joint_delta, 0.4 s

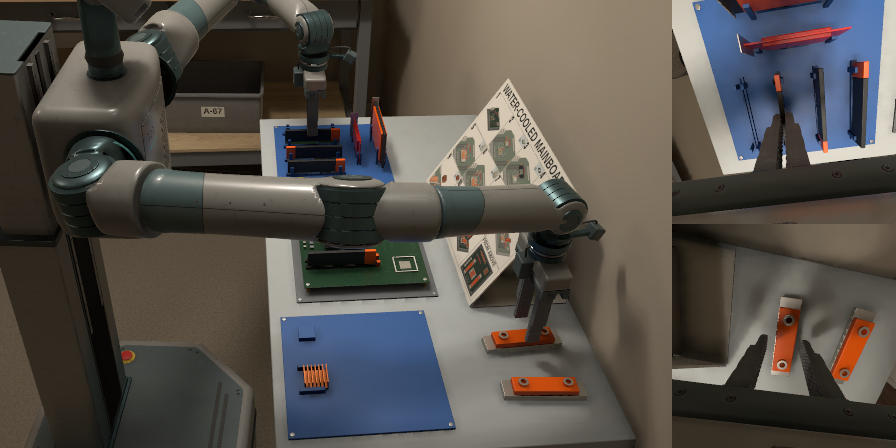R joints 101 18 -120 42 -63 81 10, 813 -265 900, 0 0 -100, 15 -99 0, 50. L joints 110 74 -107 135 96 -88 67, 413 366 907, 0 0 -100, 11 -99 0, 6. Torso joints 618. Base. Camera 444 -1229 1863, 2 79 -61, 100 0 4

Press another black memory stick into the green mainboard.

R500500500500500500500500 L541489541488568455504494 B500500500
